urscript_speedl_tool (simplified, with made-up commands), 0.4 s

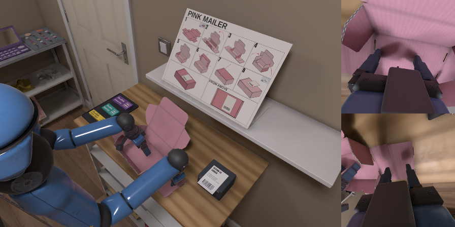R -5 910 544, -12 96 25, 58 27 -77, 43. L -146 941 738, 20 96 17, 64 0 -77, 93. Base. Camera 1808, 0 70 72, 100 0 0

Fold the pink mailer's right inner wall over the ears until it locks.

right: speedl(in_tool([-0.001, 0.050, 0.045, -0.40, -0.06, -0.11]), a=5)
right: rq_move(93)
left: speedl(in_tool([0.000, 0.000, 0.000, 0.00, 0.00, 0.00]), a=5)
left: rq_move(1)
set_base([0.000, 0.000, 0.000])
